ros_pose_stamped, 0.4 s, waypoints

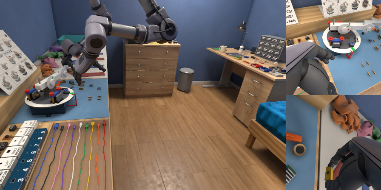R 67 -393 79, -37 5 -93, 36 -91 -19, 13, tips 12 26 124, 22 62 126, 5 45 62, -12 43 56, -28 40 51. L 180 211 269, -53 -26 -81, -77 55 32, 96, tips 15 12 123, 26 -105 124, 5 -106 125, -16 -106 122, -40 -102 103. Base. Camera 514 935 568, -60 -65 -46, -75 65 5
right_pose: {position: {x: 0.0667, y: -0.3934, z: 0.0792}, orientation: {x: -0.962, y: -0.198, z: 0.180, w: 0.062}}
right_gripper: {position: 0.0126}
right_thumb: {thumb_x: 0.0120, thumb_y: 0.0261, thumb_z: 0.1241}
right_index: {index_x: 0.0218, index_y: 0.0624, index_z: 0.1257}
right_middle: {middle_x: 0.0050, middle_y: 0.0450, middle_z: 0.0624}
right_ring: {ring_x: -0.0118, ring_y: 0.0428, ring_z: 0.0556}
right_little: {little_x: -0.0278, little_y: 0.0403, little_z: 0.0508}
left_pose: {position: {x: 0.1797, y: 0.2109, z: 0.2686}, orientation: {x: 0.473, y: -0.824, z: -0.018, w: 0.310}}
left_gripper: {position: 0.0960}
left_thumb: {thumb_x: 0.0150, thumb_y: 0.0120, thumb_z: 0.1231}
left_index: {index_x: 0.0259, index_y: -0.1054, index_z: 0.1244}
left_middle: {middle_x: 0.0050, middle_y: -0.1062, middle_z: 0.1253}
left_ring: {ring_x: -0.0161, ring_y: -0.1063, ring_z: 0.1217}
left_little: {little_x: -0.0397, little_y: -0.1020, little_z: 0.1032}
base: {forward: 0.0000, left: 0.0000, turn_left: 0.000}

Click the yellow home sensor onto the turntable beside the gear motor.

right_pose: {position: {x: 0.0711, y: -0.4061, z: 0.0917}, orientation: {x: -0.867, y: -0.471, z: 0.151, w: 0.070}}
right_gripper: {position: 0.0000}
right_thumb: {thumb_x: 0.0156, thumb_y: 0.0407, thumb_z: 0.1208}
right_index: {index_x: 0.0208, index_y: 0.0476, index_z: 0.1207}
right_ring: {ring_x: -0.0116, ring_y: 0.0423, ring_z: 0.0561}
right_little: {little_x: -0.0273, little_y: 0.0395, little_z: 0.0515}
left_pose: {position: {x: 0.1799, y: 0.2107, z: 0.2685}, orientation: {x: 0.473, y: -0.825, z: -0.018, w: 0.310}}
base: {forward: 0.0002, left: 0.0001, turn_left: 0.000}
